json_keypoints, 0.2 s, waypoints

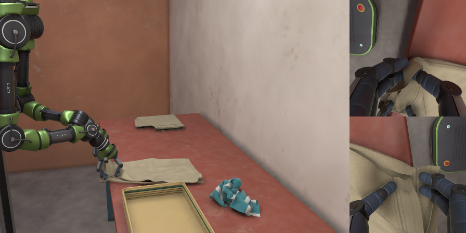R 415 -66 820, 7 7 -100, -99 8 -7, 34, tips 0 -26 145, 12 25 147, -12 25 146. L 398 74 843, 18 -5 -98, 97 15 17, 0, tips 0 5 142, 12 -8 145, -12 -8 145. Base. Camera 336 -1616 1539, 23 93 -28, 97 -24 0
{"right": {"points": [406.3, -73.9, 939.2, 441.5, -67.6, 821.6, 388.2, -63.6, 818.0], "thumb": [0.0, -25.9, 145.2], "index": [11.5, 24.9, 146.6], "middle": [-11.5, 24.6, 146.4]}, "left": {"points": [376.8, 79.6, 961.2, 408.1, 75.3, 845.0, 388.6, 72.3, 841.6], "thumb": [0.0, 5.4, 141.8], "index": [11.5, -7.6, 144.8], "middle": [-11.5, -8.2, 144.9]}, "base": [0.0, 0.0, 0.000]}

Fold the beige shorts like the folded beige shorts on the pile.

{"right": {"points": [406.3, -73.6, 938.7, 430.5, -66.7, 820.4, 400.9, -64.5, 818.2], "thumb": [0.0, -8.9, 139.2], "index": [11.5, 10.9, 142.6], "middle": [-11.5, 11.6, 142.4]}, "left": {"points": [377.0, 79.5, 961.2, 408.3, 75.3, 845.0, 388.7, 72.3, 841.6], "thumb": [0.0, -8.6, 134.3], "index": [11.5, 5.2, 138.8], "middle": [-11.5, 5.4, 138.7]}, "base": [-0.1, 0.0, 0.000]}
